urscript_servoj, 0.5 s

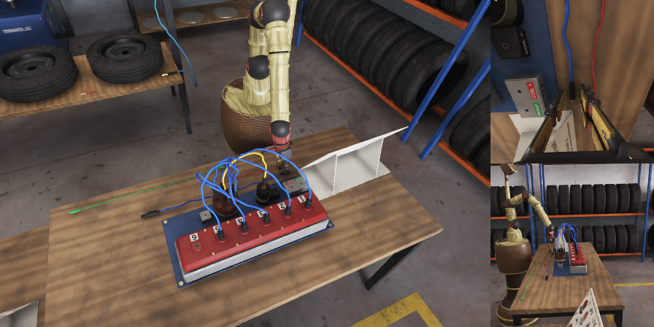R joints 18 -6 63 94 21 32 -120, 441 -76 40, 2 19 -98, -99 10 0, 30. Torso joints 222. Base. Camera 1117 -653 1059, -58 31 -75, 46 89 1
servoj([0.3102, -0.1096, 1.1060, 1.6439, 0.3582, 0.5622, -2.0866])
rq_move(198)
set_torso([0.222])
set_base([0.000, 0.000, 0.0000])

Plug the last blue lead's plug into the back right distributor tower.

servoj([0.3265, -0.0882, 1.1182, 1.6258, 0.3632, 0.5504, -2.1095])
set_base([0.000, 0.000, 0.0002])
